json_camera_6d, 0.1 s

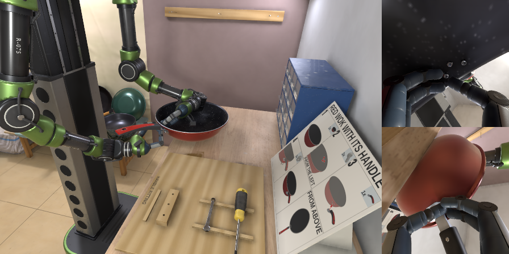R -124 5 1002, 73 -61 30, -67 -72 17, 0, tips 0 -7 130, 12 1 128, -12 9 131. L -120 -6 999, -76 57 -31, 23 -20 -95, 5, tips 0 12 129, 12 -13 131, -12 -7 129. Base. Camera 1439, 2 -87 -49
{"right": {"position": [-0.124, 0.005, 1.002], "rotation": [-0.115, 0.321, 0.940, -0.669, -0.724, 0.166], "gripper": 0.000, "thumb": [0.000, -0.007, 0.130], "index": [0.012, 0.001, 0.128], "middle": [-0.012, 0.009, 0.131]}, "left": {"position": [-0.120, -0.006, 0.999], "rotation": [0.608, 0.793, -0.019, 0.233, -0.201, -0.951], "gripper": 0.005, "thumb": [0.000, 0.012, 0.129], "index": [0.012, -0.013, 0.131], "middle": [-0.012, -0.007, 0.129]}, "base": [0.000, 0.000, 0.000]}

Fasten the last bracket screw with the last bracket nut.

{"right": {"position": [-0.124, 0.005, 1.002], "rotation": [-0.113, 0.322, 0.940, -0.668, -0.725, 0.168], "gripper": 0.000, "thumb": [0.000, 0.000, 0.125], "index": [0.012, 0.001, 0.128], "middle": [-0.012, 0.000, 0.126]}, "left": {"position": [-0.119, -0.007, 0.998], "rotation": [0.455, 0.785, 0.421, 0.516, 0.153, -0.843], "gripper": 0.007, "thumb": [0.000, 0.013, 0.130], "index": [0.012, -0.013, 0.131], "middle": [-0.012, -0.011, 0.130]}, "base": [0.000, 0.000, 0.000]}
